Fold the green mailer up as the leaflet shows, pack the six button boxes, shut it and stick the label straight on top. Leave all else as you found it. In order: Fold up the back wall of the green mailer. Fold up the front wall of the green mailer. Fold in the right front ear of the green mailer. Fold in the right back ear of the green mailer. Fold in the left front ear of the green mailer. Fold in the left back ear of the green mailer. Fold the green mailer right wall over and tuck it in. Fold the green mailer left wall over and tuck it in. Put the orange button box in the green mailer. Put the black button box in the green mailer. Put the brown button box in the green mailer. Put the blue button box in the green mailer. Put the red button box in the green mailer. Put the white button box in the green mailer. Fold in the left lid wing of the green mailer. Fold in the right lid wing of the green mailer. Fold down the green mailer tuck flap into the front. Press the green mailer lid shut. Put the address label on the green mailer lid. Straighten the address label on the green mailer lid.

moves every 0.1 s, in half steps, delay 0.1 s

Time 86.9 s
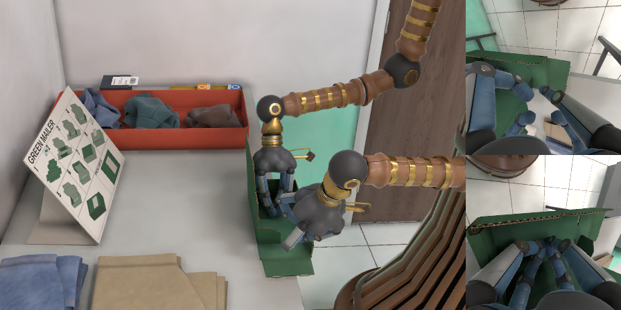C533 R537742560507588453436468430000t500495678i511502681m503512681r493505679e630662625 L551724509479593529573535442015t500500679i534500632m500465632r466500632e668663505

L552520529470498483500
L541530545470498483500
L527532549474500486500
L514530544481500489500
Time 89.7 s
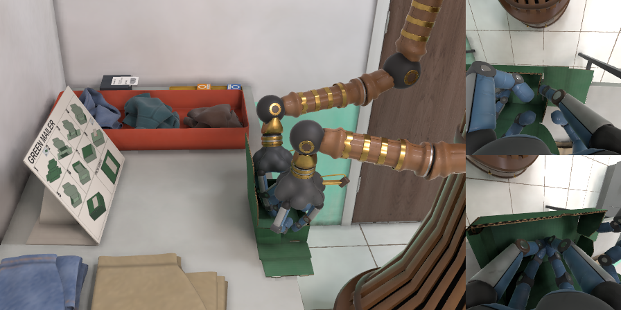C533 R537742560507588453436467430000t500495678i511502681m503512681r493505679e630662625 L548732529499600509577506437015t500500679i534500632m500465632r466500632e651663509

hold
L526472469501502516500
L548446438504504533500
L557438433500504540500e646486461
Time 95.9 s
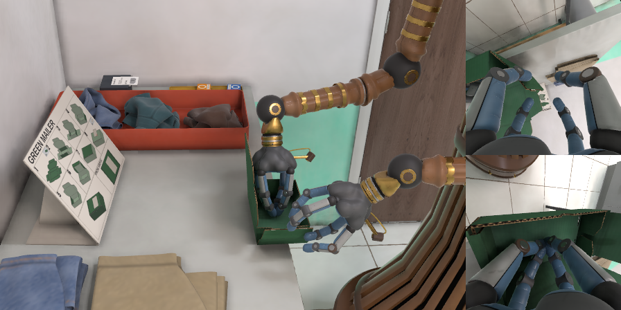C533 R537742560506588453437467430000t500495678i511502681m503512681r493505679e629662625 L549718508421562498530535411070t500545679i547501679m500455679r455500679e703652494

L478486559516492469500i498498499
L484494549514488474500
L487504532514488477500i499498500
L490510521513488480500
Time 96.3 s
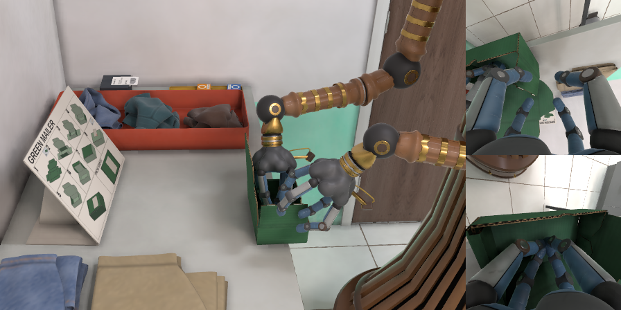C533 R537742560507588453436468430000t500495678i511502681m503512681r493505679e629662625 L544714522438578505542539418070t500545679i544501678m500455679r455500679e690657497

L491510520511488481500
L491514520510488479500i500496500
L492518517509488480500i501496501
L492520517509488480500i502496501
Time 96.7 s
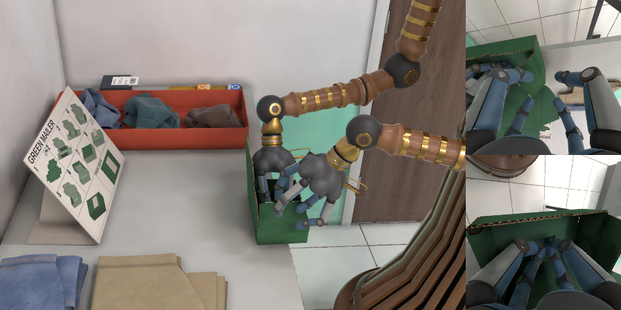C533 R537742560506588453436468430000t500495678i511502681m503512681r493505679e629662625 L543717526450586507555538426070t500545679i543501678m500455679r455500679e680660501

L495520518506486480500
L496524512504488481500i504498501
L497528509504492481500i505498501
L497528507506492480500
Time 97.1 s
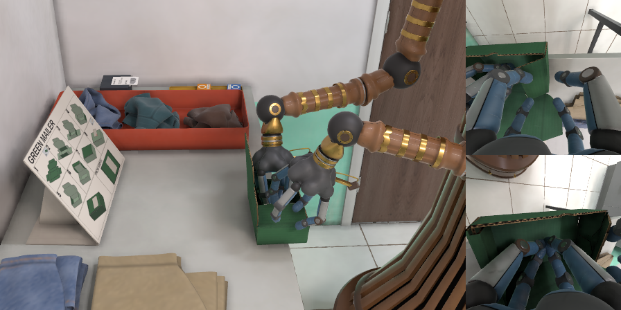C533 R537742560507588453436468430000t500495678i511502681m503512681r493505679e629662625 L542722530462592508566533433070t500545679i542498678m500455679r455500679e671662504

L497528507505492482500i506500502
L496534505505496478500i507501502
L494540502508500471500
L494528499507500477500i506502502
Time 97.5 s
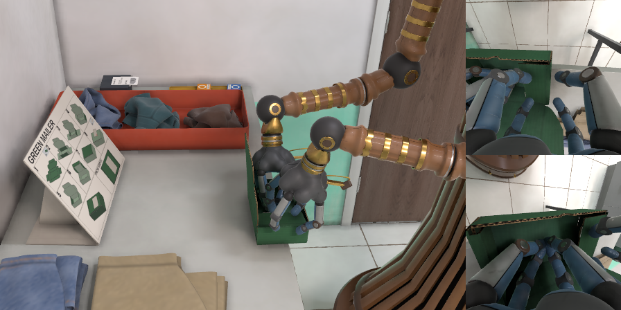C533 R537742560506588453437467430000t500495678i511502681m503512681r493505679e630662625 L542727531474596510573526437070t500545679i543497678m500455679r455500679e661663507

L498510501502500489500i504503501
L503502501
Li501503501
Lt500499500i500503500m500501500r501500500
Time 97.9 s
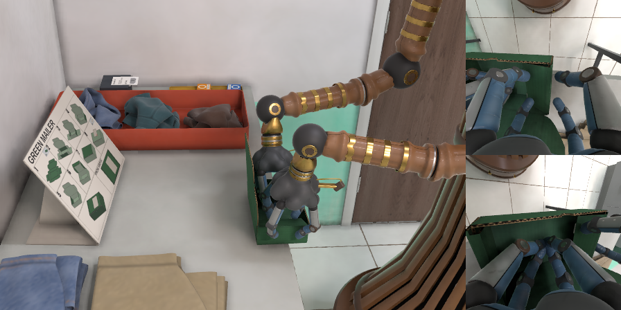C533 R537742560507588453436467430000t500495678i511502681m503512681r493505679e630662625 L541732532488598515576519438070t500545679i548498679m500455679r455500679e653663509

L500506500495502492500t500494500i492502500m500507500r507500500
L497514499487502480500t500488500i486502499m500512500r512500500
L496518500483500480500i486502499r507500500
L497522502479500490500t500495500i492501499m500506500r506500500
